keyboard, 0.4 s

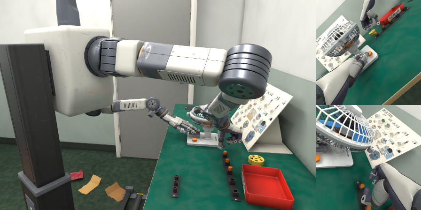R 288 432 815, 5 100 4, 79 -6 61, 14, tips 17 26 106, 17 66 108, 6 43 74, -10 40 66, -21 40 60. L 101 485 1019, 18 98 -5, -94 18 30, 31, tips 56 -104 74, 27 -144 96, 4 -155 99, -18 -146 96, -40 -122 85. Base. Camera 1356, 0 29 96, 100 1 0

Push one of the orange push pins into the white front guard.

R> a3 f6 s2 x3 thumb 0 2 0 middle 0 1 -1 L> x15 index 0 1 1 ring 0 2 2
